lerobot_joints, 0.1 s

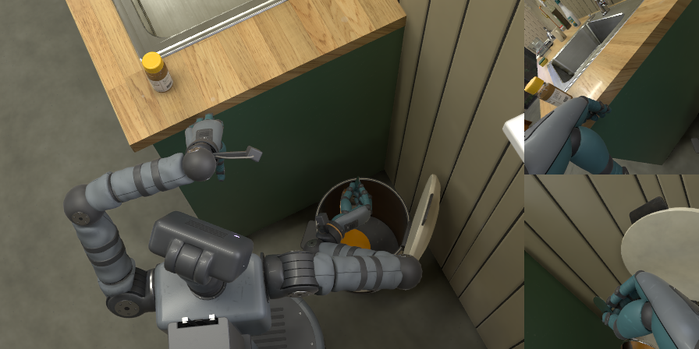R joints -1 66 -61 125 -39 -101 -161, 347 -355 583, 94 -11 -33, -12 -99 0, 0, tips 15 40 124, 21 52 125, 3 49 124, -12 46 120, -28 49 109. L joints 152 9 -87 85 114 -99 79, 320 -52 1005, 0 0 -100, -100 0 0, 96, tips 15 12 123, 21 -106 124, 4 -106 125, -13 -107 122, -28 -104 102. Torso joints 445. Camera -308 -238 2508, 35 6 -93, -9 -99 -10
{"right_j1.pos": -1.1, "right_j2.pos": 66.3, "right_j3.pos": -61.2, "right_j4.pos": 125.3, "right_j5.pos": -39.2, "right_j6.pos": -100.7, "right_j7.pos": -161.4, "right_grip.pos": 0, "right_thumb_x.pos": 14.9, "right_thumb_y.pos": 39.6, "right_thumb_z.pos": 123.6, "right_index_x.pos": 20.7, "right_index_y.pos": 52.3, "right_index_z.pos": 125.4, "right_middle_x.pos": 2.7, "right_middle_y.pos": 48.7, "right_middle_z.pos": 124.0, "right_ring_x.pos": -12.5, "right_ring_y.pos": 45.7, "right_ring_z.pos": 119.5, "right_little_x.pos": -27.8, "right_little_y.pos": 48.7, "right_little_z.pos": 109.4, "left_j1.pos": 151.5, "left_j2.pos": 8.9, "left_j3.pos": -86.6, "left_j4.pos": 85.0, "left_j5.pos": 113.7, "left_j6.pos": -98.8, "left_j7.pos": 78.7, "left_grip.pos": 100, "left_thumb_x.pos": 15.0, "left_thumb_y.pos": 12.0, "left_thumb_z.pos": 123.1, "left_index_x.pos": 21.1, "left_index_y.pos": -105.6, "left_index_z.pos": 124.2, "left_middle_x.pos": 4.0, "left_middle_y.pos": -106.2, "left_middle_z.pos": 125.3, "left_ring_x.pos": -12.5, "left_ring_y.pos": -106.9, "left_ring_z.pos": 121.5, "left_little_x.pos": -28.1, "left_little_y.pos": -104.4, "left_little_z.pos": 102.2, "t1.pos": 444.7}

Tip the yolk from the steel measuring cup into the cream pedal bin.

{"right_j1.pos": -1.5, "right_j2.pos": 67.8, "right_j3.pos": -57.3, "right_j4.pos": 127.1, "right_j5.pos": -30.9, "right_j6.pos": -101.0, "right_j7.pos": -156.2, "right_grip.pos": 0, "right_thumb_x.pos": 12.5, "right_thumb_y.pos": 73.7, "right_thumb_z.pos": 104.7, "right_index_x.pos": 18.9, "right_index_y.pos": 28.4, "right_index_z.pos": 112.5, "right_middle_x.pos": 5.4, "right_middle_y.pos": 36.7, "right_middle_z.pos": 116.6, "right_ring_x.pos": -11.5, "right_ring_y.pos": 42.1, "right_ring_z.pos": 117.5, "right_little_x.pos": -27.7, "right_little_y.pos": 49.4, "right_little_z.pos": 109.4, "left_j1.pos": 151.5, "left_j2.pos": 9.0, "left_j3.pos": -86.6, "left_j4.pos": 85.0, "left_j5.pos": 113.8, "left_j6.pos": -98.8, "left_j7.pos": 78.7, "left_grip.pos": 100, "left_thumb_x.pos": 15.0, "left_thumb_y.pos": 12.0, "left_thumb_z.pos": 123.1, "left_index_x.pos": 21.1, "left_index_y.pos": -105.6, "left_index_z.pos": 124.2, "left_middle_x.pos": 4.0, "left_middle_y.pos": -106.2, "left_middle_z.pos": 125.3, "left_ring_x.pos": -12.5, "left_ring_y.pos": -106.9, "left_ring_z.pos": 121.5, "left_little_x.pos": -28.1, "left_little_y.pos": -104.4, "left_little_z.pos": 102.2, "t1.pos": 444.8}
